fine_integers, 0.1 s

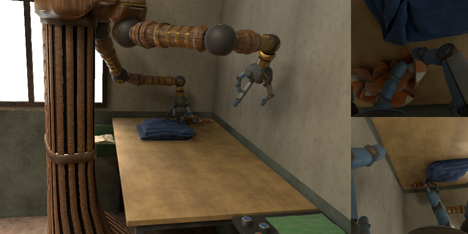R 679 -363 1189, 10 41 -91, -42 84 34, 112, tips 0 -66 179, 144 0 159, 0 66 179, -146 0 158. L 728 411 845, 10 -4 -99, -96 -27 -8, 20, tips 0 19 178, 146 0 158, 0 -20 179, -146 0 157. Base. Camera -372 -1591 1484, 45 85 -26, 89 -45 7
67889,-36322,118929,-5866,28341,5820,11212,0,-6586,17875,14409,2,15935,-27,6586,17892,-14555,3,15753,72814,41069,84458,-24836,18774,-1615,1971,0,1933,17849,14605,-3,15758,23,-1999,17860,-14562,-10,15713,0,0,0

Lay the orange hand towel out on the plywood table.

67887,-36333,118931,-5866,28338,5826,11226,0,-6558,17873,14664,2,15687,-27,6623,17896,-14562,3,15745,72711,41099,83885,-24831,18777,-1616,2035,0,2004,17834,14596,-3,15768,48,-2047,17908,-14571,-10,15703,7,-18,-4
